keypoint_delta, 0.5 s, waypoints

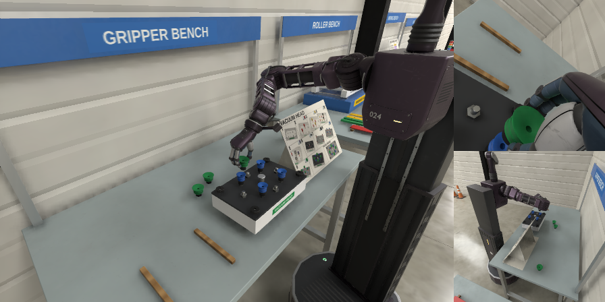R 42 428 713, 0 100 0, -84 0 -54, 26, tips 13 18 104, 20 57 105, 5 56 105, -9 35 47, -18 35 43. Base. Camera 635, -1 47 88, 100 3 0

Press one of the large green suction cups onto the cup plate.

R499512444482500497517500501t501514496i499493498m500493497r500499501l500500500 B500500500
